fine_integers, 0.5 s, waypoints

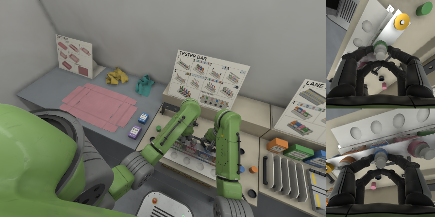R 462 -85 141, 0 0 -100, 21 98 0, 25, tips 19 -19 146, 18 21 146, -18 5 141, -18 -4 141. L 456 64 143, 0 0 -100, 81 58 0, 24, tips 19 20 146, 18 -21 147, -18 -3 140, -18 6 141. Base. Camera 103 29 844, 55 24 -80, 40 -92 0
46242,-8472,14083,3348,31236,3,2468,1854,-1937,14604,1842,2132,14633,-1842,541,14136,-1842,-382,14071,45640,6398,14269,-14391,-27911,10,2442,1887,1952,14610,1842,-2090,14657,-1842,-324,14031,-1842,601,14056,0,0,0

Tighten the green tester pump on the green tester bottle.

46139,-8367,14148,3278,31260,27,1019,1876,1664,12504,1742,-2866,11330,-1842,-2755,11737,-1842,2812,11676,45071,6075,14301,-18717,-25222,32,990,1831,-1777,12392,1842,3026,11161,-1842,2804,11664,-1842,-2601,11764,2,-2,2
